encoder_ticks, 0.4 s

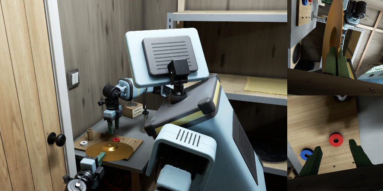R joints 123 46 -88 105 -87 94 -115, 504 -222 84, 0 -2 -100, -9 -100 2, 56. L joints 43 47 -16 123 -47 54 -155, 398 127 149, 0 -100 7, 1 7 100, 1. Torso joints 373. Base. Camera -47 956 726, 29 -90 -33, -95 -30 -2
3449,2567,1047,3246,1059,3123,739,56,2535,2585,1864,3448,1510,2667,285,1,373,0,0,2048

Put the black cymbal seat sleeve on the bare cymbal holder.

3441,2570,1044,3252,1050,3114,742,56,2534,2583,1865,3447,1512,2667,283,0,373,0,0,2048
